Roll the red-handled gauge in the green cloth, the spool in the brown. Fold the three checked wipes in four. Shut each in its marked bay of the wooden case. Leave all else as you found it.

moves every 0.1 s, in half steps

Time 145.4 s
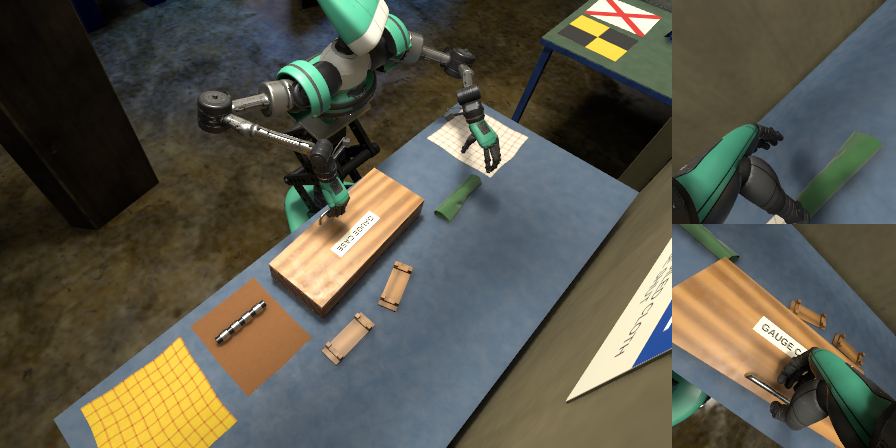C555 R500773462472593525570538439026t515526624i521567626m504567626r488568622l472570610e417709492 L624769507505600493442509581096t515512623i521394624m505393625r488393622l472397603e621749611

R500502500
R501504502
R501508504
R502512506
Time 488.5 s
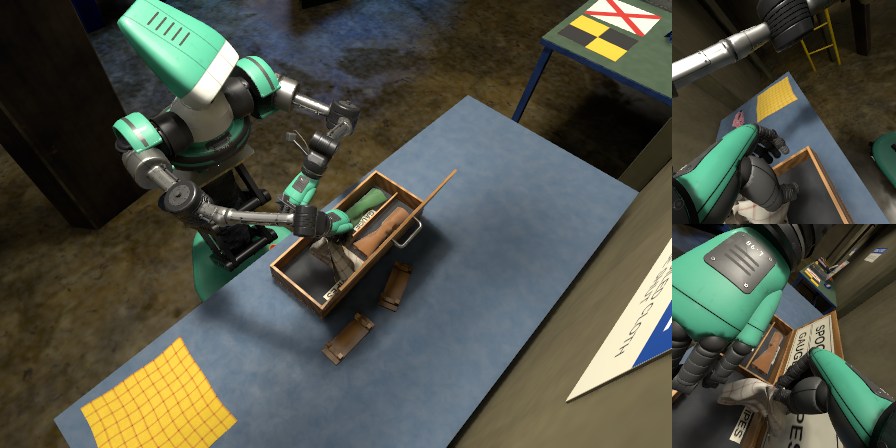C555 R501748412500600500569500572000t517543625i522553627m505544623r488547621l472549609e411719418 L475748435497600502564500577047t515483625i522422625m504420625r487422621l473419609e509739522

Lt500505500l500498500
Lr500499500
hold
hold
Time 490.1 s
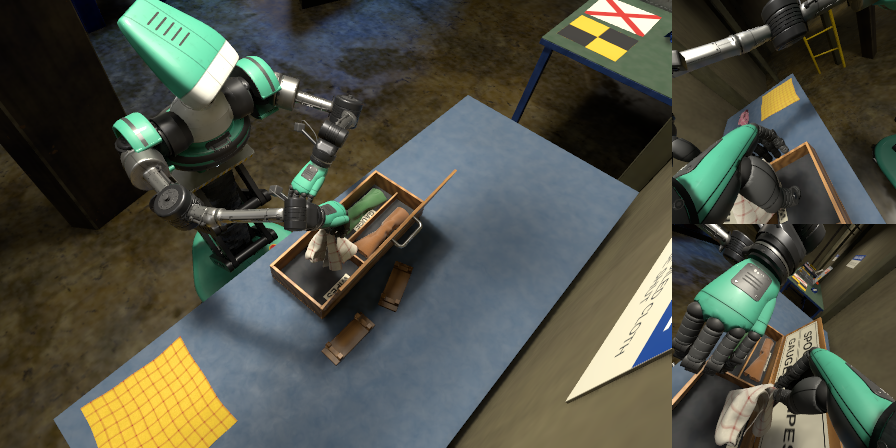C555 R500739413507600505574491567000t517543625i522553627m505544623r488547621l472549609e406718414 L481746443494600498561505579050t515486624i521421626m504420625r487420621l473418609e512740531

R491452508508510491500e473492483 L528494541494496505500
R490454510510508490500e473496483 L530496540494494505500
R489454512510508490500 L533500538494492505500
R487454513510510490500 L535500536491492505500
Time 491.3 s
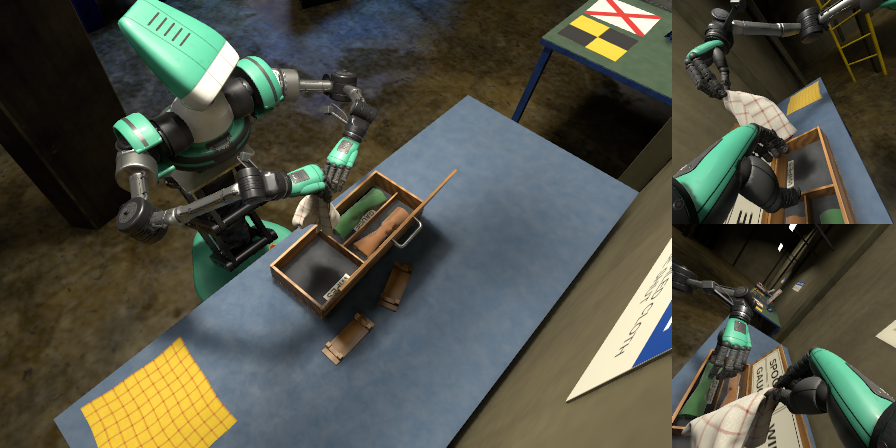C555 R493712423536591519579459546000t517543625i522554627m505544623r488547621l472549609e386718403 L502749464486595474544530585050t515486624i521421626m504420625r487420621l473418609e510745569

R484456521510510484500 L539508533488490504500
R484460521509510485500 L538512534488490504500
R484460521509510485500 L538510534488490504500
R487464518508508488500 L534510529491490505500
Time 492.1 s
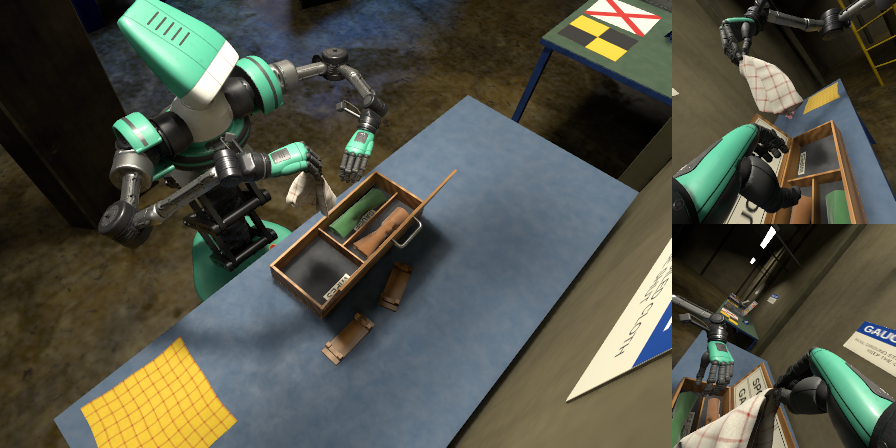C555 R488699430552582523575443533000t517543625i522553627m505544623r488547621l472549609e377718400 L513752474485591460534543584050t515486624i521421626m504420625r487420621l473418609e503735587

R500496500502500499500
hold
hold
hold
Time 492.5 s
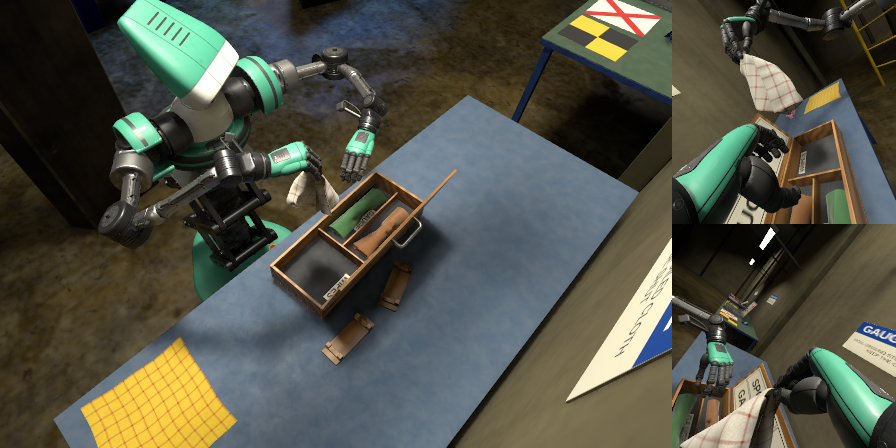C555 R489699430552582523575443533000t517543625i522553627m505544623r488547621l472549609e377718400 L513752474485591460533542584050t515486624i521421626m504420625r487420621l473418609e502735588

hold
hold
L499500498
hold
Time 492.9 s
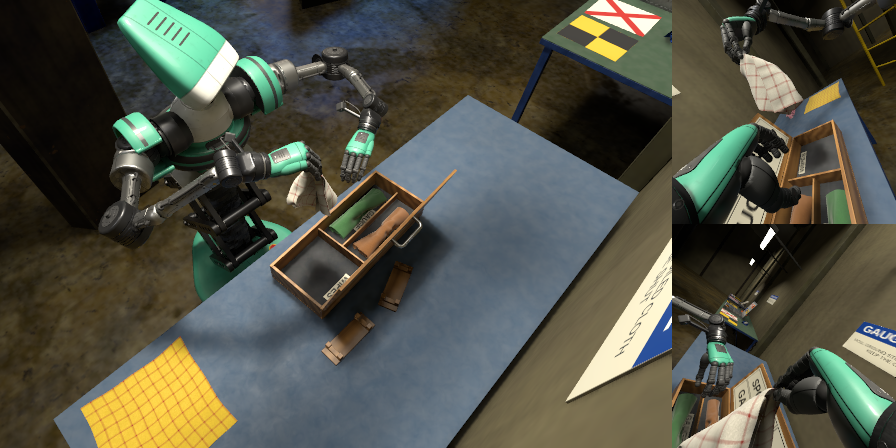C555 R489699430552582523575443533000t517543625i522553627m505544623r488547621l472549609e377718400 L513752473484591460533542584050t515486624i521421626m504420625r487420621l473418609e502735588

hold
L498498501
hold
hold
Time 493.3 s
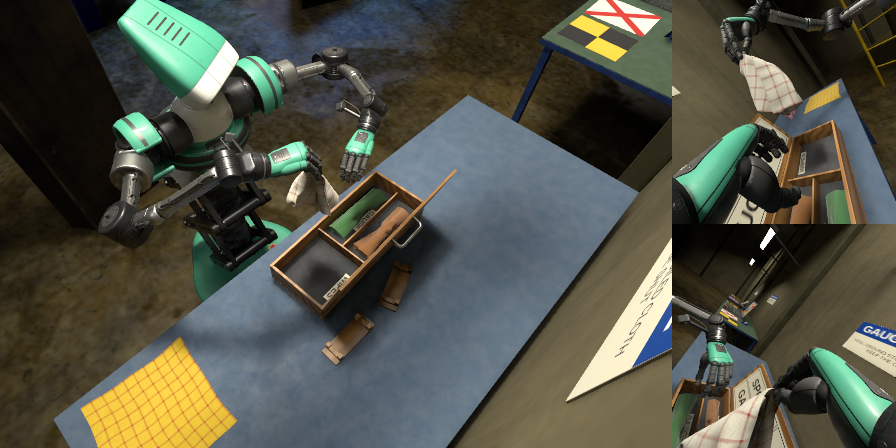C555 R489699430552582523575443533000t517543625i522553627m505544623r488547621l472549609e377718400 L513752473485591460533542584050t515486624i521421626m504420625r487420621l473418609e502735588

L500500500
hold
hold
hold
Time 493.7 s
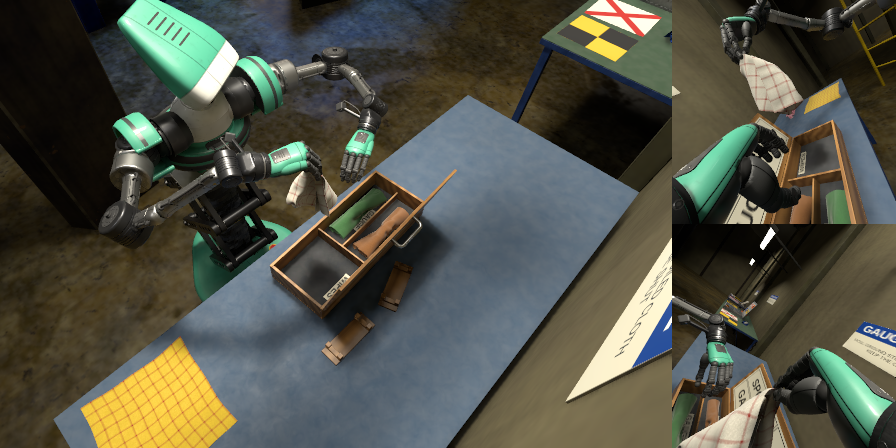C555 R489699430552582523575443533000t517543625i522553627m505544623r488547621l472549609e377718400 L513752473485591460533542584050t515486624i521421626m504420625r487420621l473418609e502735588

hold
hold
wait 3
L499498498501500504500t500497500i500503500m500502500r500502500l500501500
R500500500500498500500 L499498496503498507500t500495500i500506500m500505500r500505500l500504500
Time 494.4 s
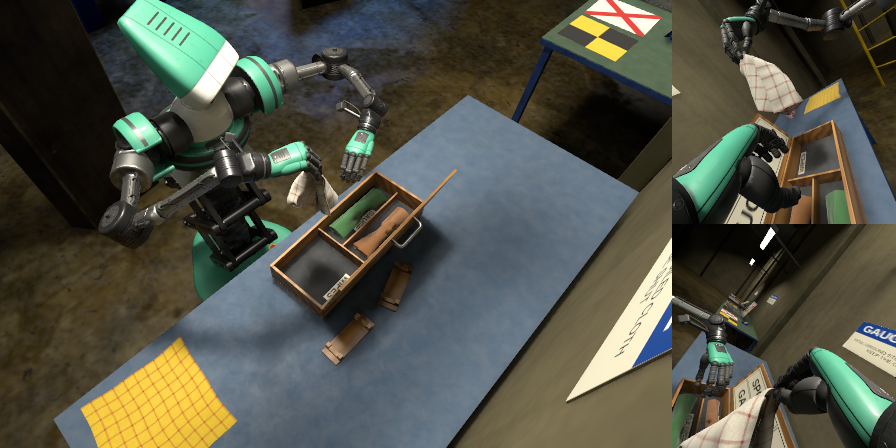C555 R489699430552582523575443533000t517543625i522553627m505544623r488547621l472549609e377718400 L513752473484590461532543584050t515486624i521422626m504420625r487421621l473418609e502735588

R502500499500496500500 L500496490506498513500
R503500497500494500500 L500496487509496518500t500495500i500505500m500505500r500505500l500504500
R502500496500492500500 L499496483512496524500m500501500l500505500
R502500496500490500500 L499494480513494528500t501486497i500508498m500503499l500504500
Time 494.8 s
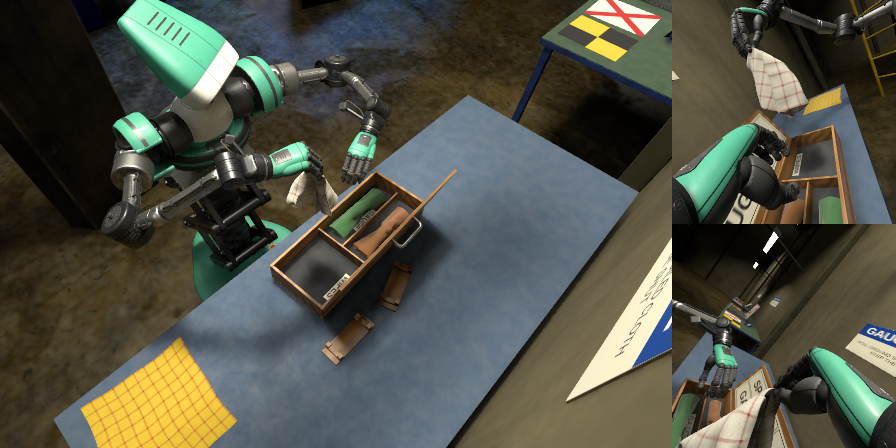C555 R489699429551582525574443536000t517543625i522553627m505544623r488547621l472549609e378719400 L513751471473590465525541588038t515480624i521428626m504426625r487426621l473423609e505740582

R501498494500490500500 L500494477514494530500t500499500i500501500m500501500r500501500
R500498497500490500500 L499492480514494530500t501490498i500505499m500504500
R500500497500490500500 L499494480514494530500t500505502i500496501m500501501
R502500496500490500500 L499494480514492530500t500504501
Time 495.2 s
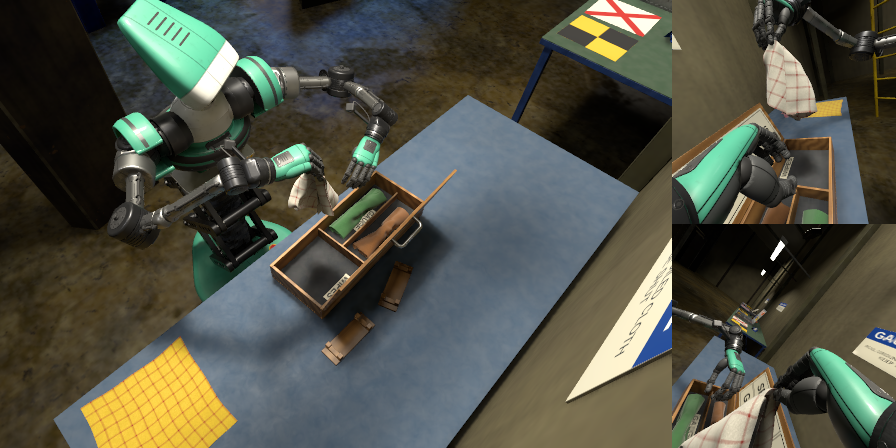C555 R489699428549582529571443541000t517543625i522553627m505544623r488547621l472549609e381720401 L512750467456585472513536592026t515472623i521432625m504429625r488427621l473426609e508745574

R502498496500490500500 L499496480515494529500
R502498496500490500500 L499494480515494529500
R501500494502490499500 L499494480514494530500
R502500496500490500500 L498494481514494530500
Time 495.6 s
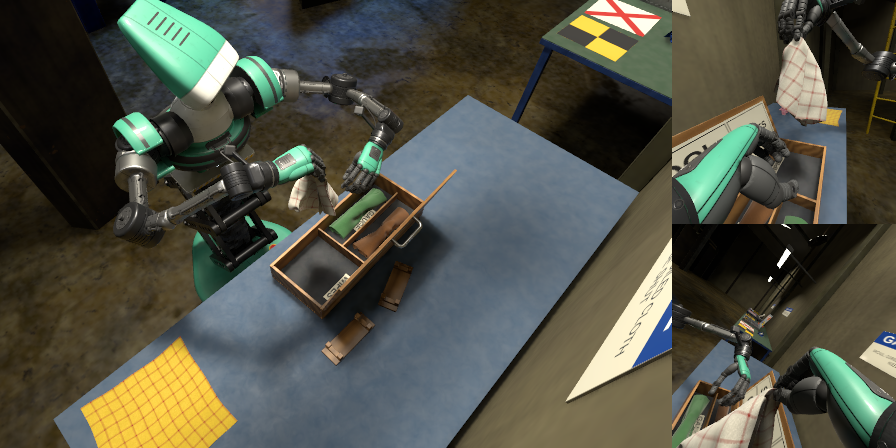C555 R490699428547582532568443546000t517543625i522553627m505544623r488547621l472549609e384721402 L511748463439576479501528596035t515478625i521429626m504428626r488427621l473426609e510747567

R502498496500490500500 L498496481514494530500
R500498497500490500500 L498496481514492530500
R502500496500490500500 L499496480513492528500
R502500496500490500500 L498496481514494530500e504500479
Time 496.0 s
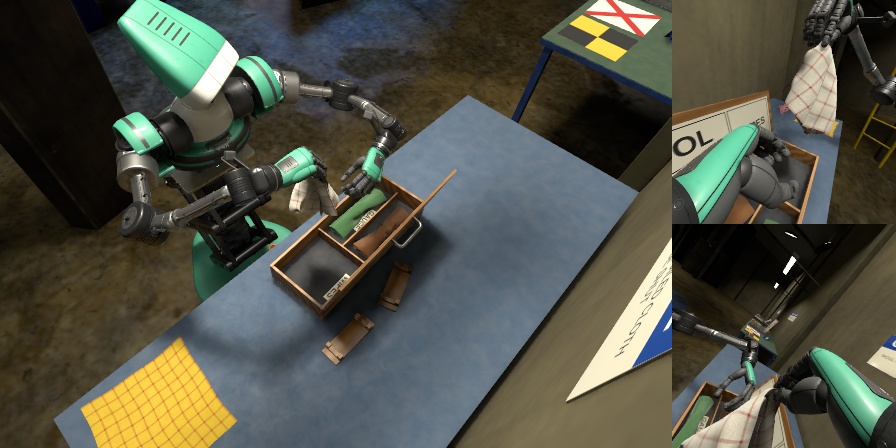C555 R490699427545582536564443551000t517543625i522553627m505544623r488547621l472549609e387721403 L511747459425564482492518598035t515478625i521429626m504428626r488427621l473426609e510749562

R502500496500490500500 L498496481514494530500
R502498496500490500500 L498496481514494530500
R502498496500490500500 L498498481514494530500
R500498497500492500500 L498498481514494530500
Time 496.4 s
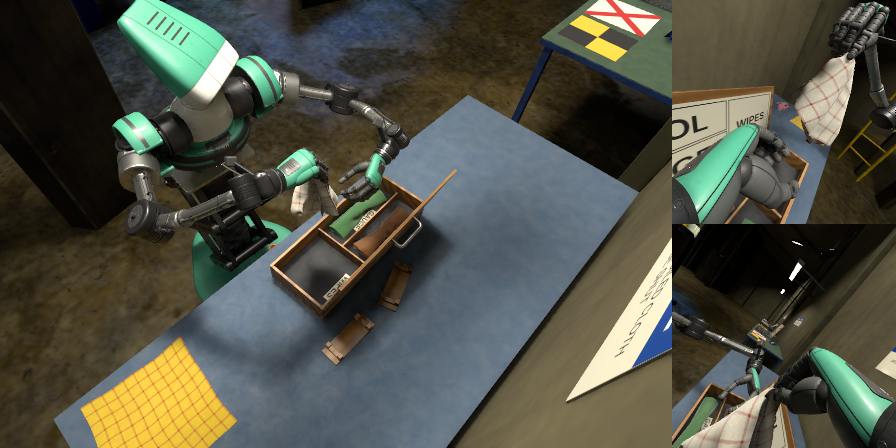C555 R490699426542582539560443555000t517543625i522553627m505544623r488547621l472549609e391721404 L510746455413548484485505599035t515478625i521429626m504428626r488427621l473426609e511750557

R502500496500492500500 L498498481513492528500
R502500496500490500500 L498496481513492528500
R502500496500490500500 L496496483514494530500
R502500496500490500500 L497496484514494530500
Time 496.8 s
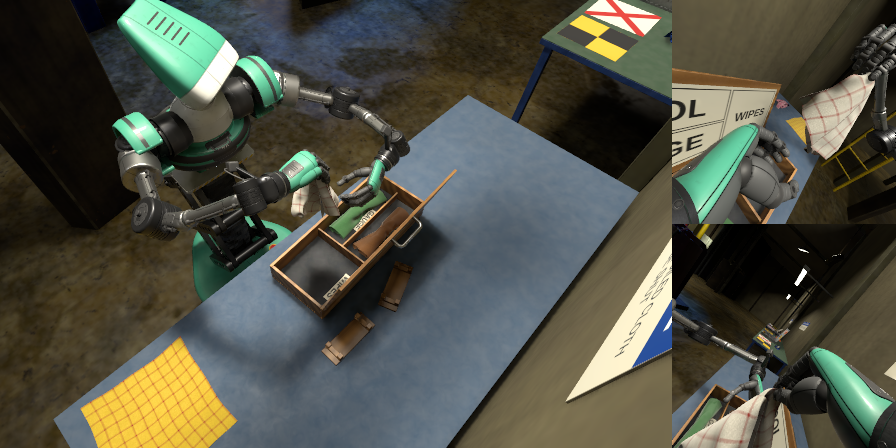C555 R491699425540582541557443559000t517543625i522553627m505544623r488547621l472549609e394720406 L509745452406530484480492598035t515478625i521429626m504428626r488427621l473426609e511751554

R502498496500490500500 L496498483514494530500
R500498497500490500500 L498498481514494530500
R500498497500490500500 L496498483515494529500
R502500496500490500500 L496496483514494530500
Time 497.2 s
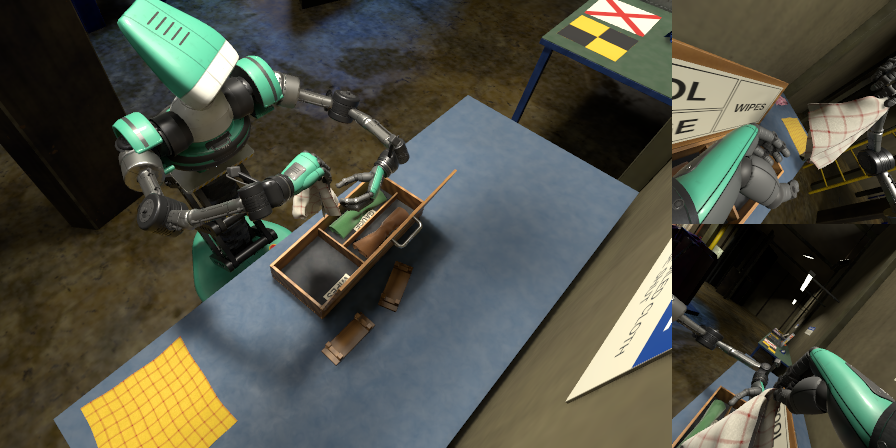C555 R491699424537582544552442563000t517543625i522553627m505544623r488547621l472549609e397718408 L508744448402511482480478595035t515478625i521429626m504428626r488427621l473426609e510753552

R502500496500490500500 L496498483514492530500
R502500496498490501500 L496498483514492530500e499502498
R500500497498492501500 L494498487513494526500
R502498499500492500500 L496496488510496522500
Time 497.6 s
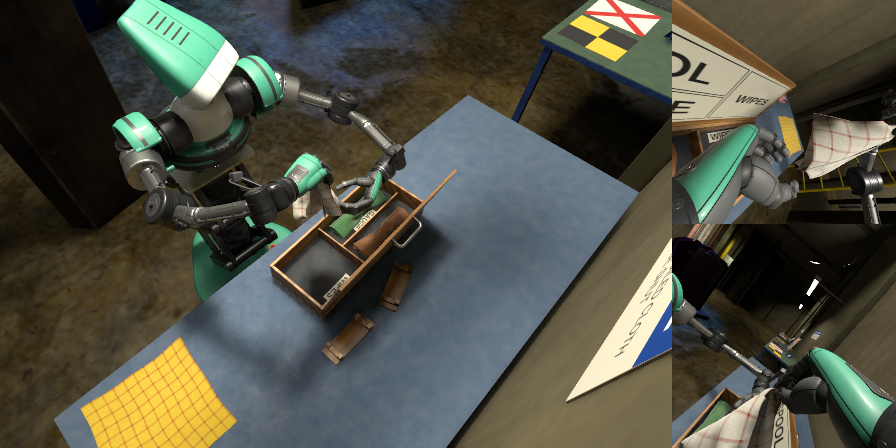C555 R491699424534582546548443566000t517543625i522553627m505544623r488547621l472549609e401716411 L508742444403493477481465592035t515478625i521429626m504428626r488427621l473426609e510754551

L495498491508496517500
R502498499500496500500 L498498494504498512500
hold
L500500500501500502500
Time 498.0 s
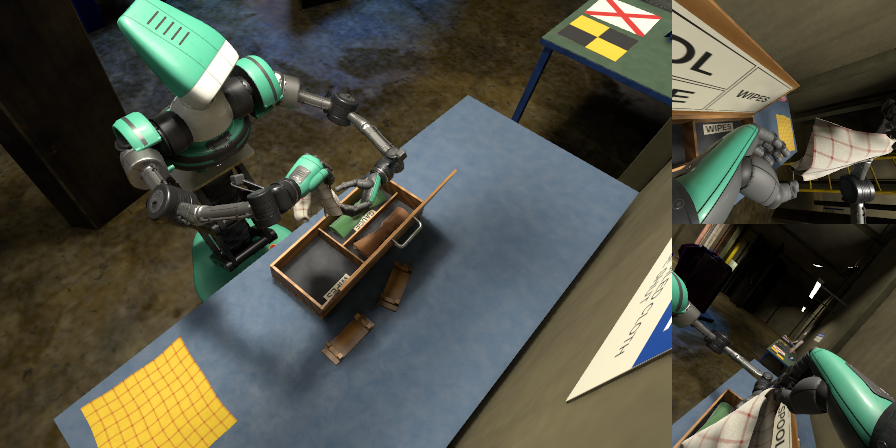C555 R491699423532582548546443568000t517543625i522553627m505544623r488547621l472549609e403715412 L507742443404485475483459590035t515478625i521429626m504428626r488427621l473426609e510755550

hold
hold
hold
hold
